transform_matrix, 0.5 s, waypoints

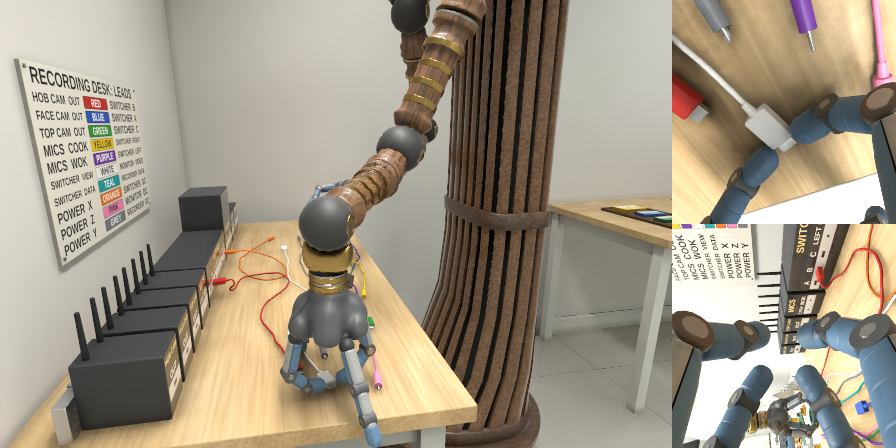R 441 -4 175, 85 50 -15, -45 56 -69, 38, tips 0 -29 179, 29 0 179, 0 28 179, -28 0 179. L 491 589 8, 1 -3 -100, -95 -33 0, 21, tips 0 21 162, 125 0 172, 0 -20 161, -134 0 168. Base. Camera 557 1164 436, -14 -96 -25, -99 15 -3
right matrix: 0.260 -0.451 0.854 0.441 -0.658 0.564 0.498 -0.004 -0.707 -0.691 -0.150 0.175; gripper: 0.038; thumb: 0.000 -0.029 0.179; index: 0.029 0.000 0.179; middle: 0.000 0.028 0.179; ring: -0.028 0.000 0.179
left matrix: 0.325 -0.946 0.010 0.491 -0.945 -0.326 -0.028 0.589 0.030 0.000 -1.000 0.008; gripper: 0.021; thumb: 0.000 0.021 0.162; index: 0.125 0.000 0.172; middle: 0.000 -0.020 0.161; ring: -0.134 0.000 0.168
base: 0.000 0.000 0.000

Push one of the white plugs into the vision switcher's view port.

right matrix: 0.259 -0.451 0.854 0.441 -0.658 0.565 0.498 -0.005 -0.707 -0.691 -0.150 0.176; middle: 0.000 0.029 0.179; ring: -0.028 0.000 0.178
left matrix: 0.324 -0.946 -0.002 0.491 -0.946 -0.324 0.004 0.588 -0.004 0.001 -1.000 0.005; gripper: 0.032; thumb: 0.000 0.025 0.163; index: 0.147 0.000 0.156; middle: 0.000 -0.025 0.163; ring: -0.147 0.000 0.157
base: 0.000 0.000 -0.001
